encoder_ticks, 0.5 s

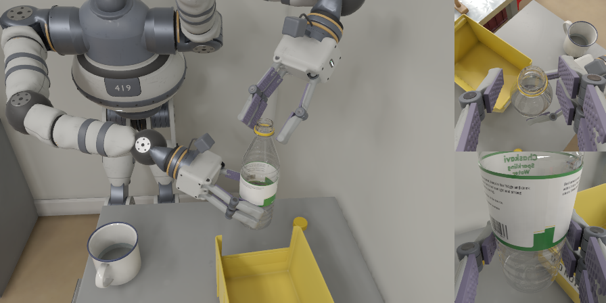R joints 95 -10 94 63 -151 -15 -136, 526 302 138, 46 86 -22, 88 -47 0, 58. L joints 153 -10 -69 81 90 -101 73, 522 305 302, 46 -52 -72, -74 -67 0, 56. Torso joints 380. Camera 973 195 590, -80 8 -60, 8 100 3
3132,1939,3113,2766,332,1877,502,58,3786,1935,1266,2974,3075,900,2874,56,380

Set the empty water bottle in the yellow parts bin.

3131,1940,3114,2766,332,1878,503,55,3786,1934,1265,2976,3074,900,2872,25,380
